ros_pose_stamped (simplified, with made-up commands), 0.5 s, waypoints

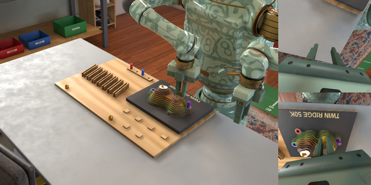R 394 87 82, 0 1 -100, -36 93 1, 11. L 397 355 144, 0 0 -100, -98 -18 0, 44. Base. Camera 1154 757 755, -53 -64 -56, -78 62 3
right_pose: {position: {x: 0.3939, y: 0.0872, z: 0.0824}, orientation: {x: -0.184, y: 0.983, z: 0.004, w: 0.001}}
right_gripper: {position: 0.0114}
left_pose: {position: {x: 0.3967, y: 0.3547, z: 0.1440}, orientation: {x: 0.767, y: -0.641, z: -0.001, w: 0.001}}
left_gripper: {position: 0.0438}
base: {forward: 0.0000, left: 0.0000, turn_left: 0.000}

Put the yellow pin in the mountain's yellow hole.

right_pose: {position: {x: 0.3939, y: 0.0869, z: 0.0812}, orientation: {x: -0.184, y: 0.983, z: 0.003, w: 0.002}}
right_gripper: {position: 0.0214}
left_pose: {position: {x: 0.3967, y: 0.3547, z: 0.1441}, orientation: {x: 0.767, y: -0.641, z: 0.000, w: 0.000}}
